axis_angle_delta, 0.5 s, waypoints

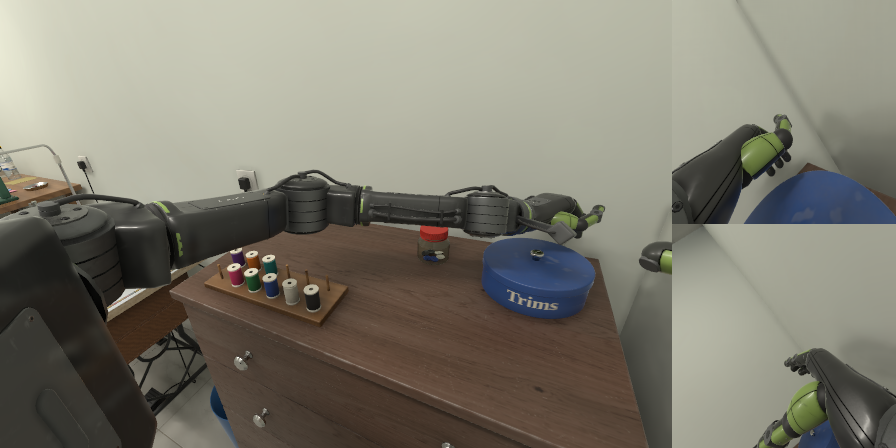R 494 -23 325, -2 100 4, 91 0 42, 96, tips 15 -12 123, 21 106 124, 4 106 125, -13 107 122, -28 104 102. L 774 283 77, 58 1 -81, -79 -22 -57, 0, tips 54 -91 68, 21 -66 125, 4 -64 125, -13 -59 121, -27 -73 112. Camera 248 -112 403, 20 88 -44, 96 -26 -9

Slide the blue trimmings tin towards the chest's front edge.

right position: 0.0 0.0 0.0; rotation: 0.67 -0.74 -0.05 0.1
left position: -2.0 -0.6 -4.1; rotation: 0.50 -0.39 0.77 0.7; thumb: 0.0 0.0 0.0; index: 0.0 -0.1 0.0; middle: 0.0 0.0 0.0; ring: -0.1 -0.1 -0.1; little: 0.2 0.0 0.0
